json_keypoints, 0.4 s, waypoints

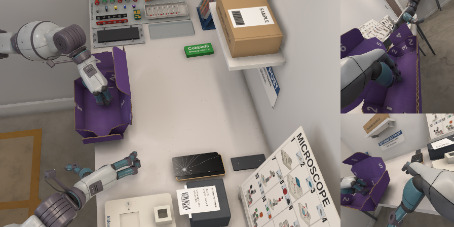R 778 -147 49, 1 85 -53, 100 1 4, 119, tips 21 -44 130, 30 160 131, 5 160 132. L 796 100 19, 24 -12 -96, -44 87 -22, 0, tips 14 -62 147, 30 -47 146, 9 -58 77. Base. Camera 893 -790 1132, 9 59 -81, 99 -15 0
{"right": {"points": [776.1, -248.9, 113.1, 708.4, -148.0, 46.3, 847.2, -146.8, 52.1], "thumb": [20.9, -43.9, 130.3], "index": [29.9, 159.8, 130.6], "middle": [5.3, 160.2, 131.9]}, "left": {"points": [767.4, 114.1, 134.5, 792.0, 108.7, 16.8, 800.9, 91.3, 21.1], "thumb": [13.6, -62.4, 147.1], "index": [29.8, -47.1, 146.3], "middle": [8.8, -58.1, 77.2]}, "base": [0.0, 0.0, 0.000]}

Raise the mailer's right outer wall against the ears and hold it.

{"right": {"points": [776.7, -188.8, 89.3, 709.2, -87.9, 22.3, 848.1, -86.9, 28.2], "thumb": [21.2, -44.6, 129.5], "index": [29.9, 159.9, 130.5], "middle": [5.4, 160.2, 131.9]}, "left": {"points": [767.0, 114.2, 129.9, 791.6, 108.7, 12.2, 800.4, 91.3, 16.5], "thumb": [17.5, -60.2, 148.6], "index": [32.7, -54.0, 150.0], "middle": [8.9, -55.1, 82.7]}}
